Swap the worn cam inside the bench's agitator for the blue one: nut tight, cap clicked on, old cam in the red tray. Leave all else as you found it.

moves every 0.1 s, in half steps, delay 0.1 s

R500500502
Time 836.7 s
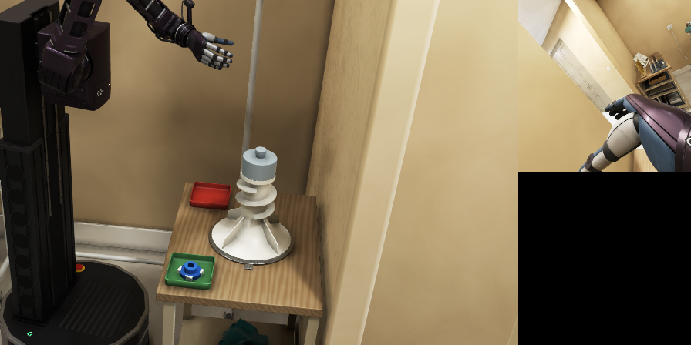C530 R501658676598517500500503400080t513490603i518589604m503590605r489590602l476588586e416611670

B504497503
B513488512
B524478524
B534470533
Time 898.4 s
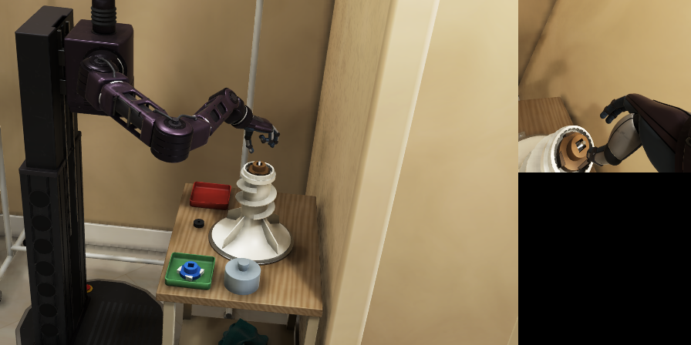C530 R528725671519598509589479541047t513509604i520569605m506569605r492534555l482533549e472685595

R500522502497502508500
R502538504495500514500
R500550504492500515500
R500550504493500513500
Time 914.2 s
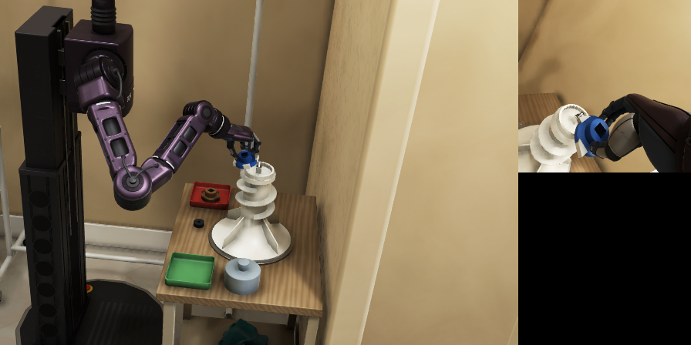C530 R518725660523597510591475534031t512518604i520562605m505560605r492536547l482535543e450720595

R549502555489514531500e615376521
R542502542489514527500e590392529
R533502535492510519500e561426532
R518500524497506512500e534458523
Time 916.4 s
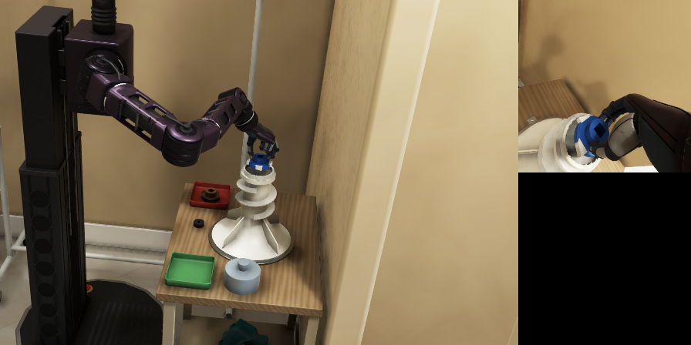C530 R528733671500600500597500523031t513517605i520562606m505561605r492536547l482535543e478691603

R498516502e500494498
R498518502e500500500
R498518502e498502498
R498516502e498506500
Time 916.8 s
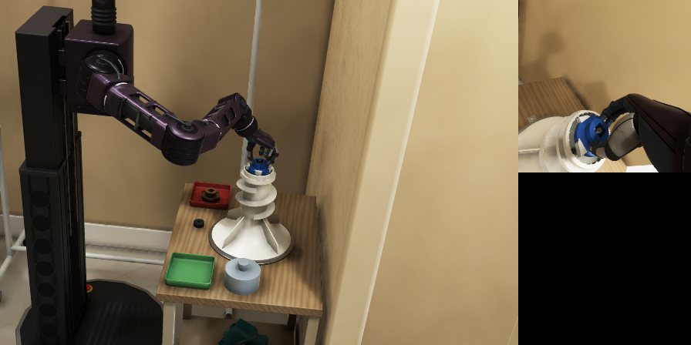C530 R528737671500600500597500522031t513517605i520562606m505561605r492536547l482535543e478691603

R498512502
R498508502
hold
Rt501514497i498491498m500495499
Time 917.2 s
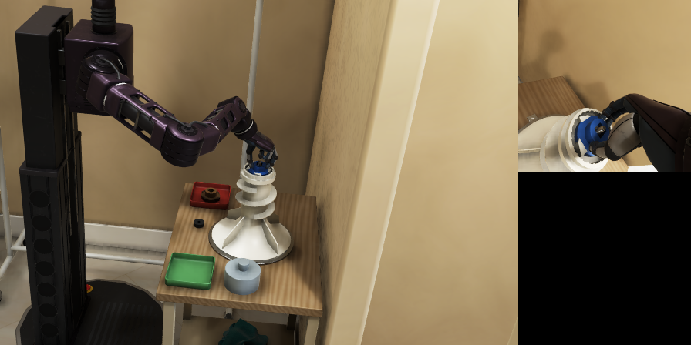C530 R528739671500600500597500522031t513517605i520562606m505561605r492536547l482535543e478692603

Rt501516496m500494498
Rt501518496i498490498m500493498
hold
Rt501509498i500495499m500497499
Rt501500500i501500500m500500501
Rt500498500i500502500m500502500
Rt500496500i499504500m500504500
Rt500493500i499507500m500508500r500500501l500500501
Rr500500503l500499504
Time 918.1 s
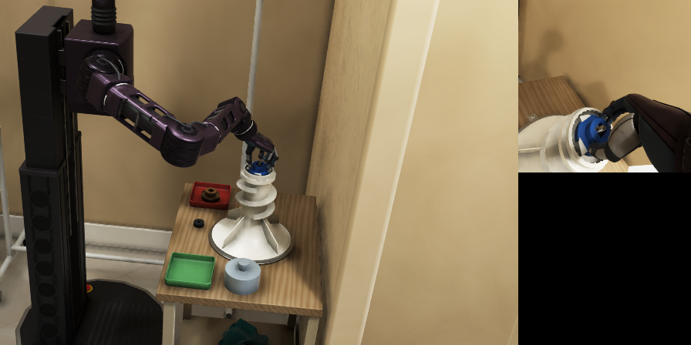C530 R528740671500600500597500522037t513514605i520565606m505563605r492536547l482535543e478692603

Rt500496500i500503500r500499503
Rr500498505
Rr500499503l501498503
R500496502r500500503l501499503
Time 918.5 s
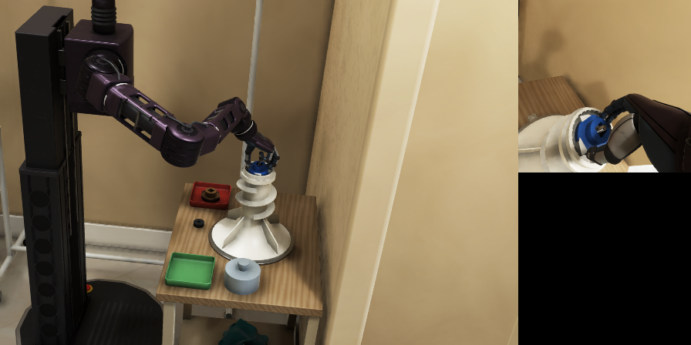C530 R528740671500600500597500522047t513509605i519570606m505569605r492534552l482534546e478692603

R500490502r500500502
R498478504
R496466504500498500500r500500501l500500501e504466496
R494454503500496498500r500500501e503454492
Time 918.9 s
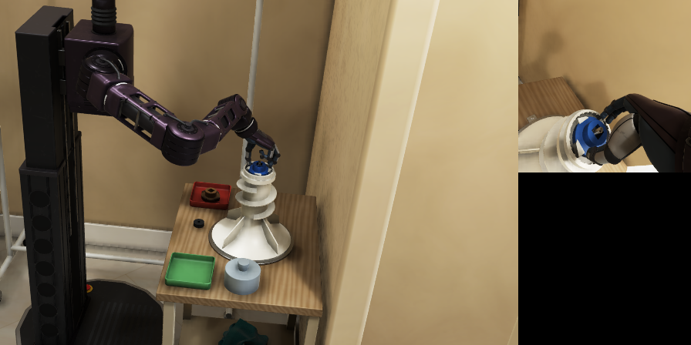C530 R528737671500600500597500523048t513509605i519570606m505569605r492534554l482533549e478691603

R483456506503490494500
R465468511505480490500r500499501
R448486515509470485500
R438498518512462481500
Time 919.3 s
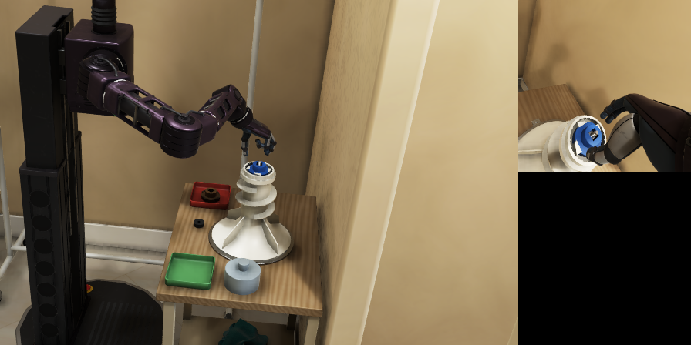C530 R524729672505600503595495532048t513509605i519570606m505569605r492534555l482532550e477685600

R432504520512458479500e450528457
R430506519512456479500
R432510522512456479500
R434518522512456481500
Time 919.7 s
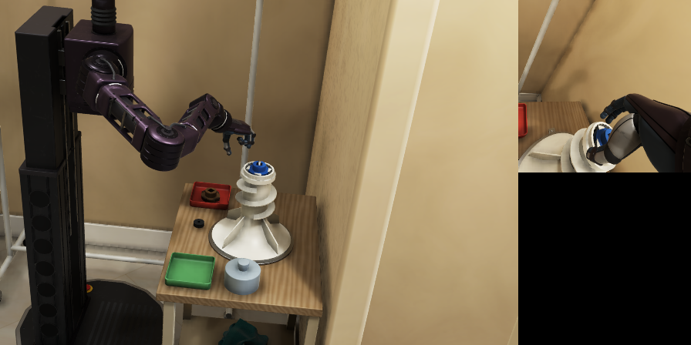C530 R511730676517597515579478557048t513509605i519570606m505569605r492534555l482532550e468689592

R440536518507462489500t500504500i500499500m500498500
R450562515500468496500t500509499i500497499m500496499r500500498l500501499
R460582514494476501500t500501500i500499500m500499500r499500500l500501500
R467596513491480507500m500501500r500500501l500500501
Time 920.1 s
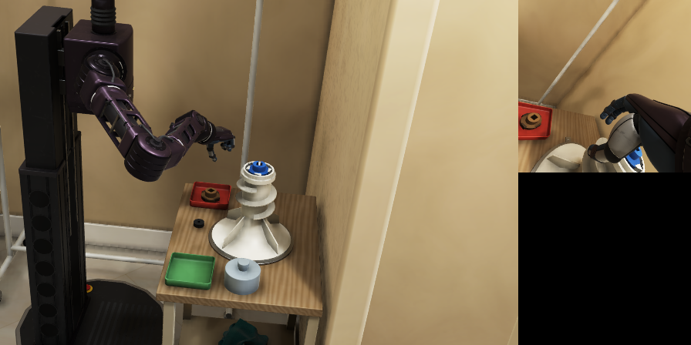C530 R499739680519595523560470574040t513514604i519568605m505567605r492534555l482533549e460694588

R469602513489482509500r500500501
R471604511487482509500
R473606511485484511500t500499500
R475610512483488512500t500499500e521538534
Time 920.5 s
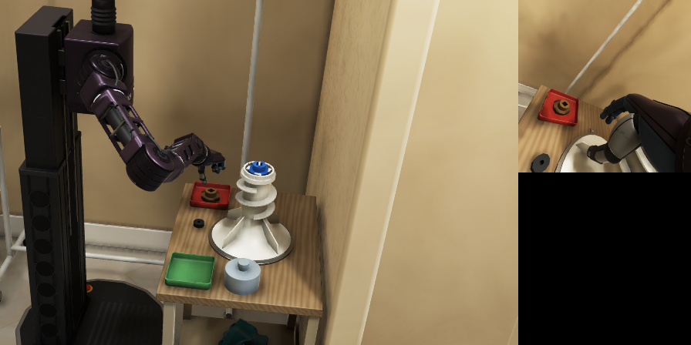C530 R493760682511598517551480584045t513511605i519569606m505568605r492534556l482533550e461702591

R477608510481494512500e520542538
R481602510481498510500e518544542
R485582509483500508500
R489558505487500507500
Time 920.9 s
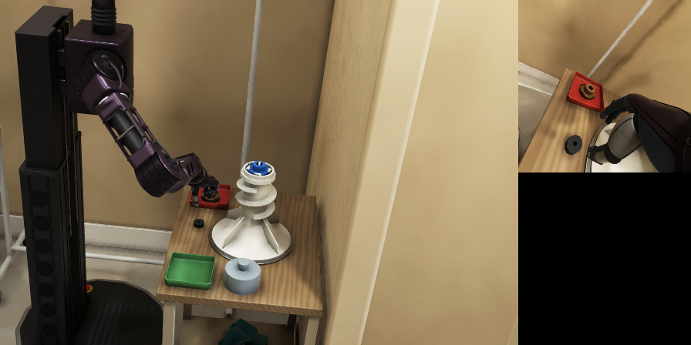C530 R488782683502600505548495587045t513510605i519569606m505568605r492534556l482533550e465711599

R496534504492500503500
R498518502
hold
R500502502
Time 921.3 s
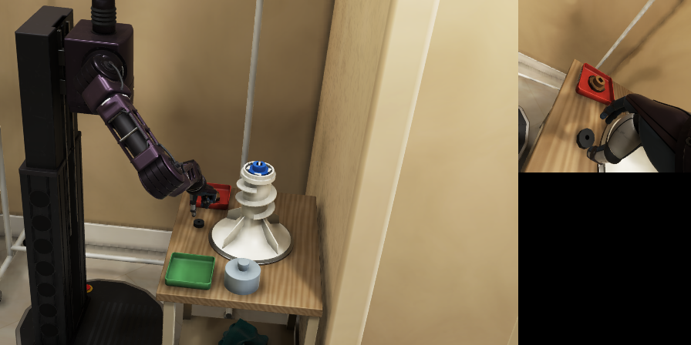C530 R487789683500600500548500588045t513510605i519569606m505568605r492534556l482533550e466715604

R500500502
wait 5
R500500500
hold
hold
hold
R500508502
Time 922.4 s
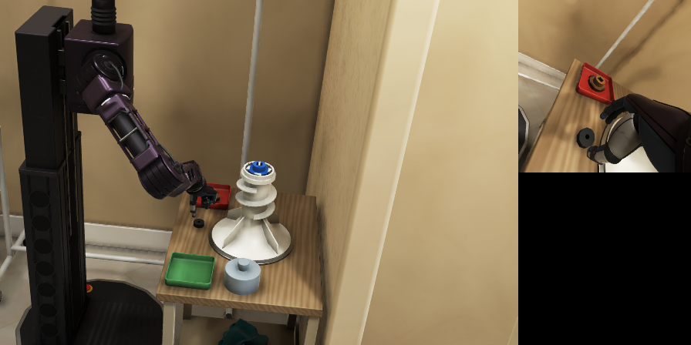C530 R487789683500600500548500588045t513510605i519569606m505568605r492534556l482533550e466715604

R500518504
R500532504
R500542502
R502542502
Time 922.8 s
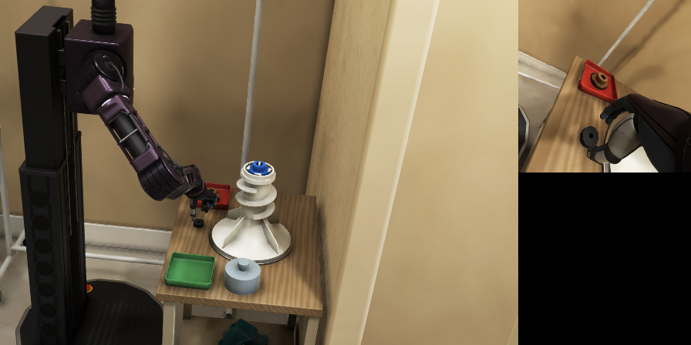C530 R488794683500600500548500588045t513510605i519569606m505568605r492534556l482533550e466717605

R500536502
R500522502
R500512502
R500504502
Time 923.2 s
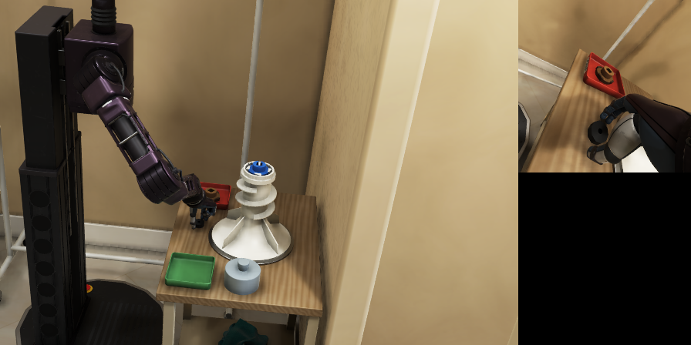C530 R488800683500600500548500588045t513510605i519569606m505568605r492534556l482533550e465721607

hold
hold
Rt500506500i500494500m500494500
R500500502t500512500i500488500m500488500
Rt500512500i500488500m500488500
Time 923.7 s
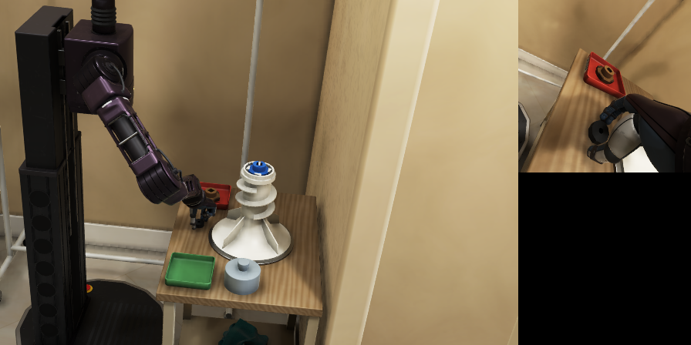C530 R488801683500600500548500588040t513513605i519565606m505565605r492534556l482533550e464721607

Rt500505499i500498499m500498499l500500499
Rt501510498i500496499m500498499r500500498l500500498
Rt501517496i499493498m500495498l501500498
Rt501516496i499491498m500493498r500500497l501500498
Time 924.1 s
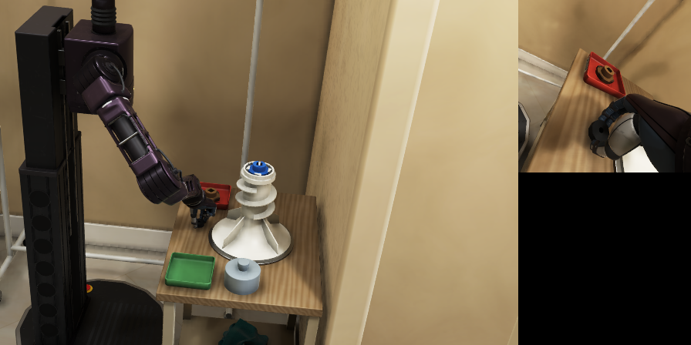C530 R488801683500600500548500588027t513520604i520560605m505559605r492534555l482533549e465721608

Rt501516495i499489497m500491497l501501498
Rt502516495i499488497r500500498l501500498
Rr500500498l500500498
Rm499492498r500500498l500500498
hold
R500496500i499490498r500500498l500500498
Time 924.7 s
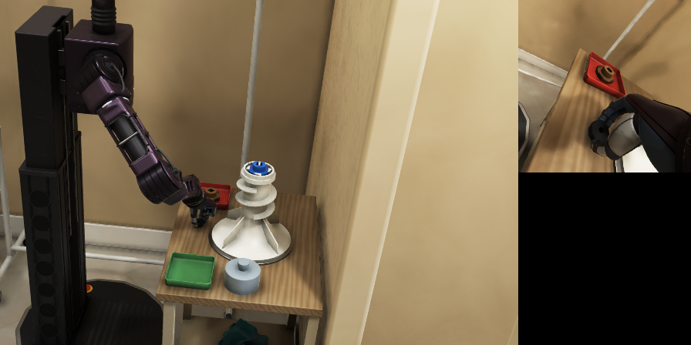C530 R488801683500600500548500588025t513520604i520559605m505558605r492533551l482533546e465721608

R500486500
R500468500502500500500
R500446500504500498500t501517495r500501498l500501499
R504424498506500497500
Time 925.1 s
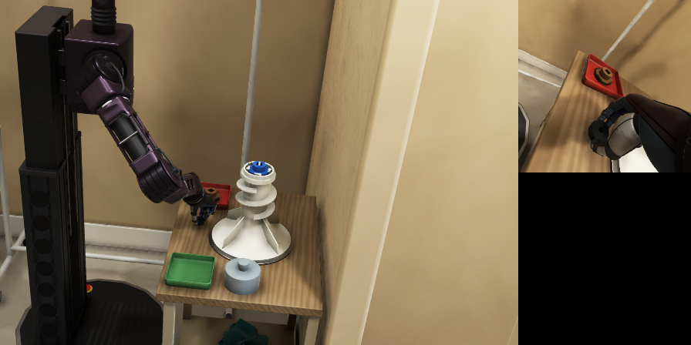C530 R488798683500600500548500588025t513521604i521559605m505558605r492533549l482533544e465720606

R508406499511500493500
R510396497515502491500
R513390495517502492500
R517388494517506492500i498490497r499501499l500501499
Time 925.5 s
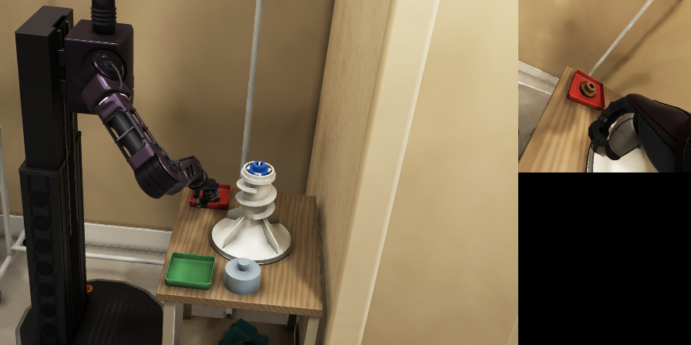C530 R490780683505600507549491587025t513521604i521559605m505558605r492534548l482534543e464712599

R523390492515510489500
R529390491515516489500
R535388489513520491500
R537388490513522491500
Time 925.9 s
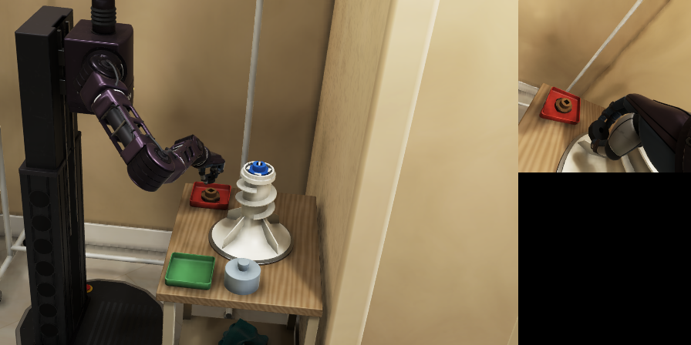C530 R494756681512598518553478582025t513521604i520559605m505558605r491535547l482535542e461702591

R537392490511522491500e498452484
R543404488506522497500
R551424489500520502500
R564452486491518509500
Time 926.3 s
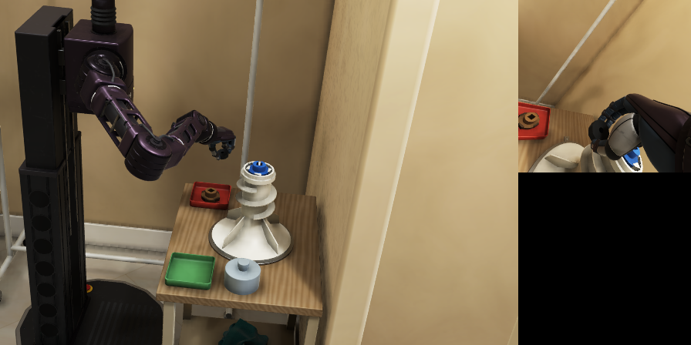C530 R503734679520595522564470571025t513521604i520559605m505558605r491535547l482535542e461692588

R576476483484514519500
R584490480480514524500
R582496482478514524500
R568496486480512520500
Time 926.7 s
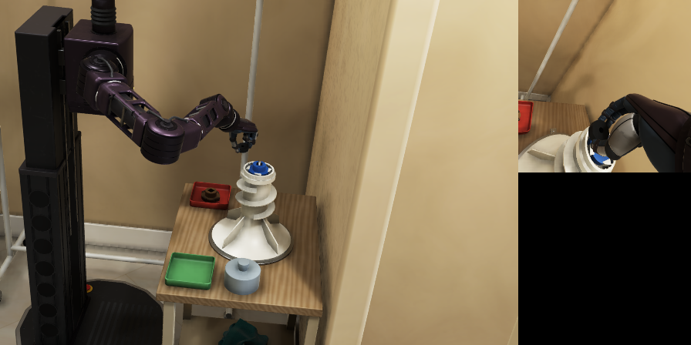C530 R518728674511599511574484565025t513521604i520559605m505558605r491535547l482535542e469683592

R547496490487508515500
R525496494491504507500
hold
hold
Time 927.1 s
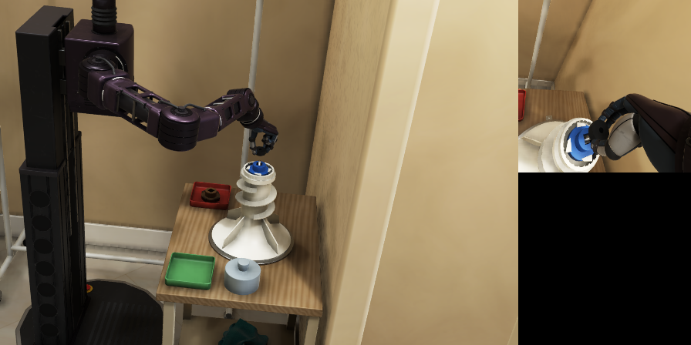C530 R528727671500600501579500561025t513521604i520559605m505558605r491535547l482535542e476679599

R498500502
hold
hold
hold
R498504502
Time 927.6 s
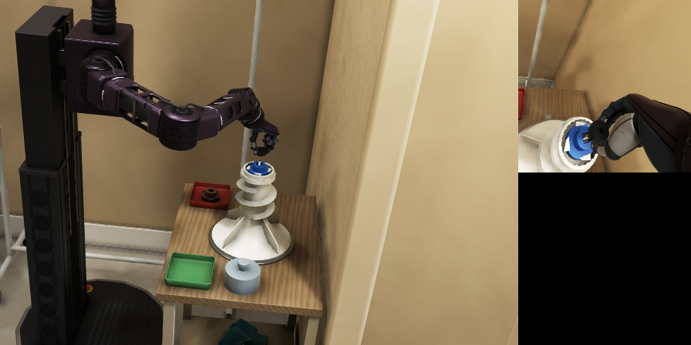C530 R528728671500600500579500561025t513521604i520559605m505558605r491535547l482535542e476679599

R498510502
R498518502
R498522502
R498522502
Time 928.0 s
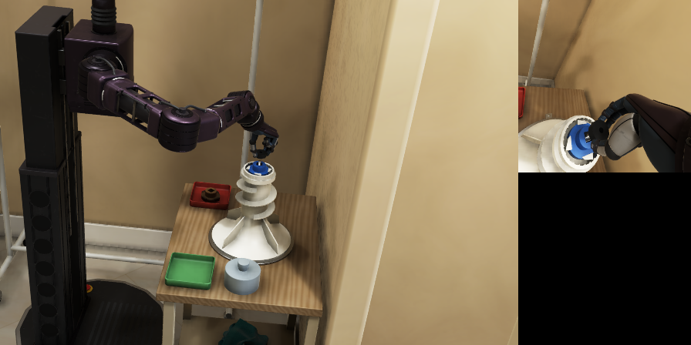C530 R528730671500600500579500561025t513521604i520559605m505558605r491535547l482535542e476680599

R498518502
R498514502
R498510502
hold
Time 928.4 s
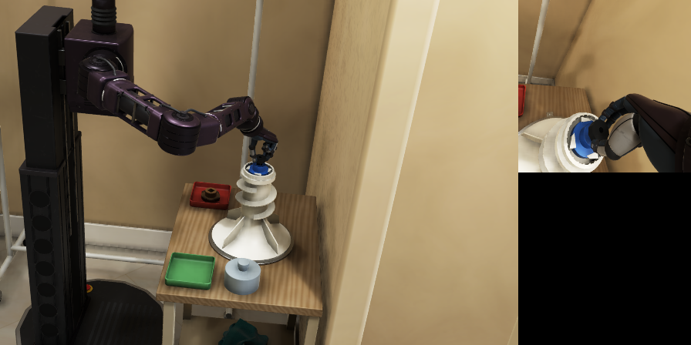C530 R528734671500600500579500561025t513521604i520559605m505558605r491535547l482535542e476682599

hold
R498502502500534502500t502519495i498488498m500491497r500501500
R498502502500568502500t502520494i498487497m500490496
R496502502500598502500t502521494e533492537
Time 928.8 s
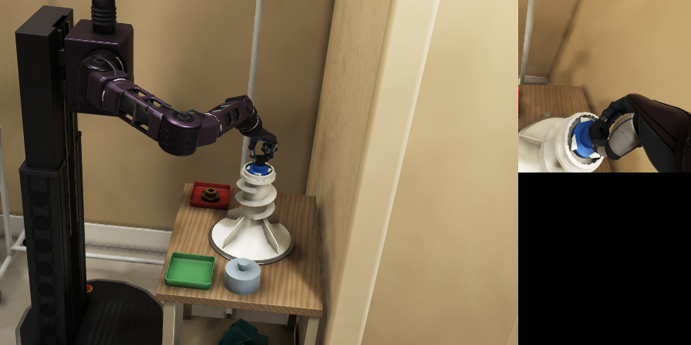C530 R528734671500600500587500549025t512521604i519559605m505558605r491535547l482535542e476683599

R496502504500614500500e552454563
R495502508498618500500
R497502506498616502500e560366624
R498502504498620502500e548356651
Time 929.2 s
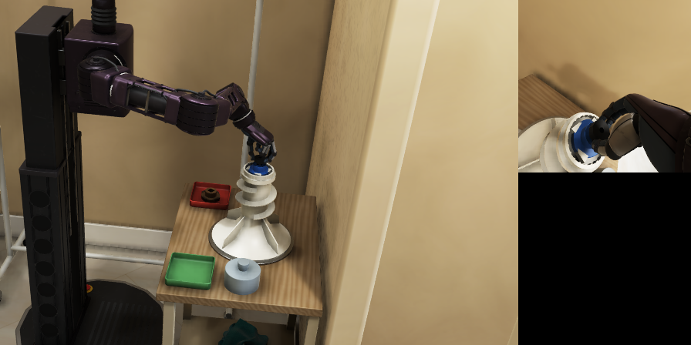C530 R528734672499600501597501474024t511521604i519559605m505558605r491536547l482535542e485675611

R498502500496624500500t505520494e529388659
R498500500496624500500e514432646
R500500500498622500500e506462629
R500500502498608500500e500482606
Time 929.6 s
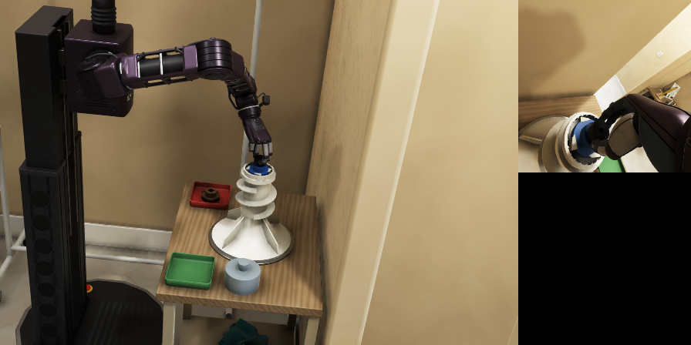C530 R528734672499600500544501410024t512521604i519559605m505557604r491536547l482535542e492652641

R500500502498586500500t503519495i499490498m500493498e498494582
R500500500500528500500t501508498i500496499m500497499
R502500498500462500500t500499500i500501500m500501500
R502500498500412498500t500497500i500503500m500502500e490472463
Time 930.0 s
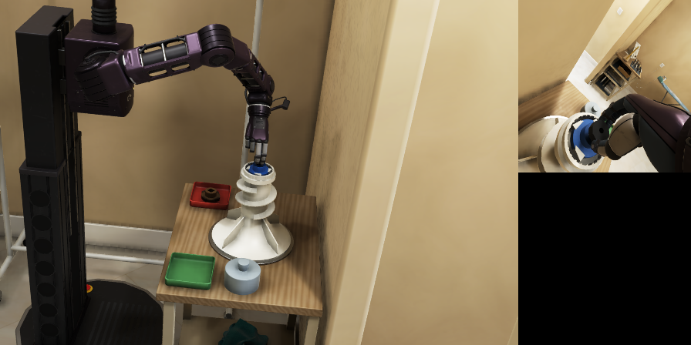C530 R528734672499600500506500400026t512520604i519559605m505557605r491536547l482535542e492649656

R500500500500388500500t500496500i500505500m500505500e491482427
R498500500502378500500t500493500i500507500m500509500r500500502l500499503e495506389
R498500502502376500500r500499503e488514374
R498500504502376500500t501497500m501504501r500498506l501498505e481540362
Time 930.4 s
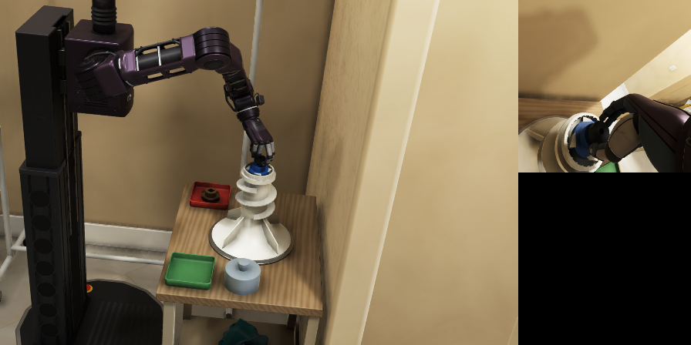C530 R528734671499600500575501434038t512513604i519565605m505564605r491536548l481534544e490646643

R498498504502374498500t501506500i501496500m501497501r500498507l501499506e469568346
R500498500502374498500e457570357
R500498498502376498500i500495500m500495500e454542395
R500498500500392498500t500501500i500499500m500499500e464522436
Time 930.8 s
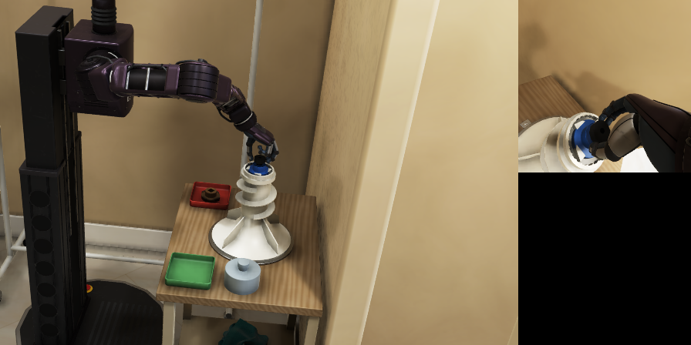C530 R528734671499600500599502517033t513517604i520562605m506563606r491533555l482533550e485657614

R500498502502414498500t500507499i500496500m500496499r500500499l500500499e476518459
R500498504502474500500t501515497i499492499m500492498r500500498l500500498
R500500502500538500500t502522493i499488497m499489496r500500497
R500500502498588500500t501520494i499490497m499491497l501500498
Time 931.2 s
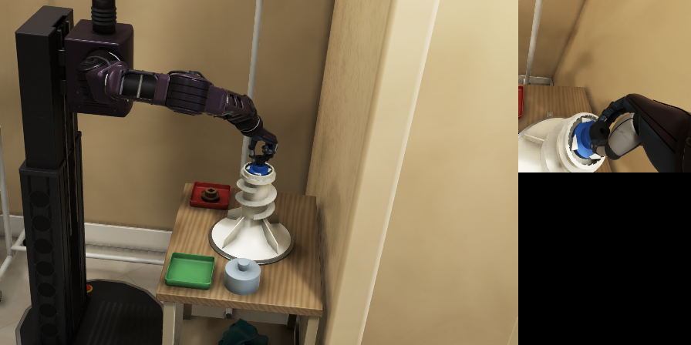C530 R528734671499600500584501554027t513521604i520560605m506560605r491533554l482533549e480661605

R500500502500612498500i499489497m499490497r500500498l501501498e534520543
R500500502500622498500t501518495r500500498e545494575
R500500502500626500500t501516496i499491499m500492498r500500498l500500498e549450617
R500500500498628502500t501513497i499493499m500493499r500500498l500500498e541422643
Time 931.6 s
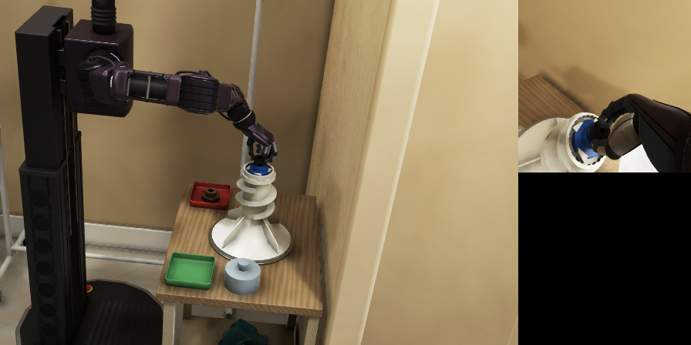C530 R528734672499600501598501479025t512521604i521559605m505559605r492534552l482534547e486664614

R500500500496628502500t502511498i499495499m500495499r500500498e525424653
R500500498496626500500t502508498i499497499m500496499r500501498l500500498e512448642
R500498498498624498500t501506499i499498499m500498499r500501498e507482613
R498498500498610498500t501505499i499499500m500499500r500501499l500501499e504500587
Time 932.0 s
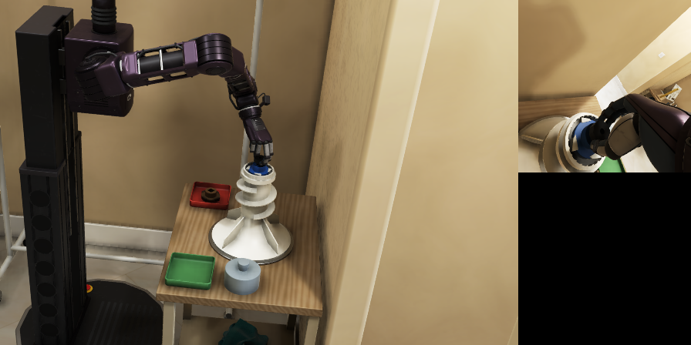C530 R528734672499600500545500410027t512519604i520559605m505559605r492534549l482534545e492650643

R498500500500586500500t501504499r500501500e502504566
R498500500500528500500t501502500i500499500m500499500l500500501
R498500500500462500500t501500500i501500500m500500499r500499500l500499500
R498498498500410500500t501497500i500503500m500502500r500499500l500499500e490472463
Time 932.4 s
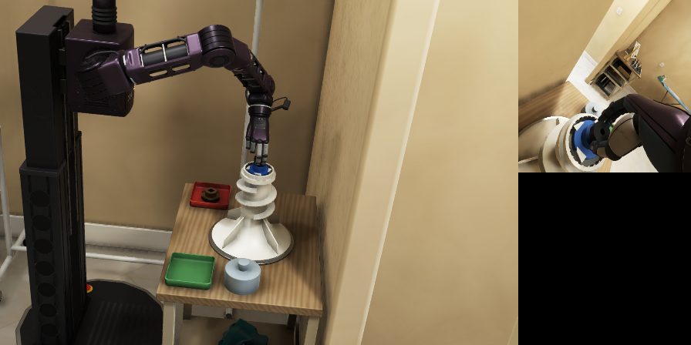C530 R529734672500600500505500400028t512518604i520559605m505559605r492535549l482534544e492649656

R496500500500386502500t500496500i500505500m500505500e491482427
R496500502502376502500t498494500i500507500m500507501r500500502l500500501e493506387
R496500502502374500500i500505500m500505500l500500503e488516374
R498500502502374498500t499498500r500501504e480540357
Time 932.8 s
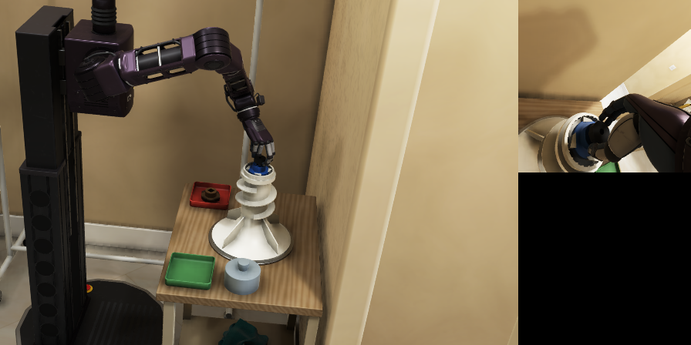C530 R528734671499600500575501434039t513513605i520565605m505565605r492534550l481534545e490646643

R497498506502374498500t500506500i500496500m500496500r500500505l501499505e470568350
R498498504502374500500i500495500m500495500e457570357
R498498498502378498500t500506500i500495500m500495500e454542395
R498498500502392498500t500502500i500499500m500499500r500500501e462522432
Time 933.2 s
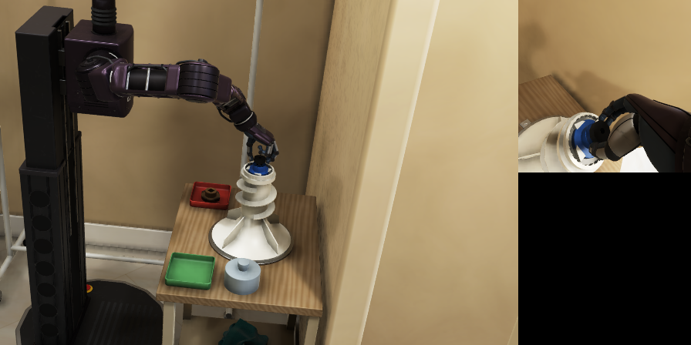C530 R528734671498600500599502516033t513517605i520562605m505562605r492534555l482533550e485657615

R500498502502412498500t501508498i499496499m500496499r500500499l500500499e476516459
R500498504502470498500t501516496i499492498m500493498r500500498l500500498
R500498502500538498500t502522493i499488497m500489496l501500498
R498498504500588500500t501518495i499490498m500492497r500500498l501500498
